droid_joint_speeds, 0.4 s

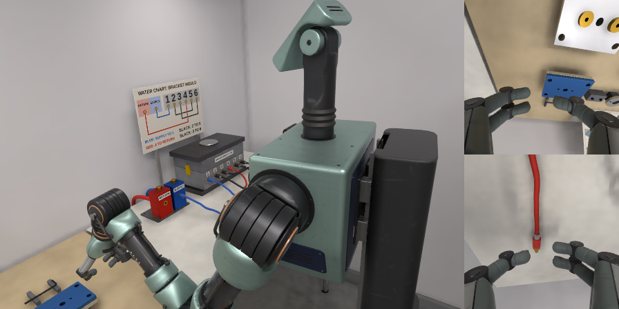R joints 7 70 59 54 -71 -26, 402 -797 63, 11 -34 -93, 99 2 11, 30, tips 0 -24 129, 12 23 130, -12 23 131. L joints 24 -3 114 -3 -113 -91, 562 220 144, 43 -1 -90, 1 100 -1, 30, tips 0 24 129, 12 -23 130, -12 -23 130. Torso joints 732. Base. Camera -122 605 689, 51 -80 -34, -85 -52 -6

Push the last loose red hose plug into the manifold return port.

[0.28, -0.19, -0.36, -0.22, 0.08, -0.27, 0.76, 0.000, 0.000, 0.000, 0.000, 0.000, 0.000, 0.000, 0.000, 0.000, 0.00, 0.00, 0.00, 0.00, 0.00, 0.00, 0.76, 0.000, 0.000, 0.000, 0.000, 0.000, 0.000, 0.000, 0.000, 0.000, 0.000, 0.000, 0.000, 0.000]
